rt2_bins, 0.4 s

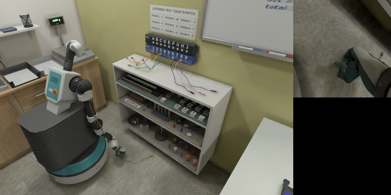R 251 -304 14, -25 7 -96, 95 -14 -26, 7, tips 17 31 106, 18 63 108, 7 43 74, -10 40 66, -21 39 59. Base. Camera -532 -1210 1549, 67 46 -58, 55 -83 -3

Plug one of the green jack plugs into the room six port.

0 128 128 126 129 128 128 235 128 128 128 128 128 128 128 128 128 128 128 128 128 128 128 131 100 128
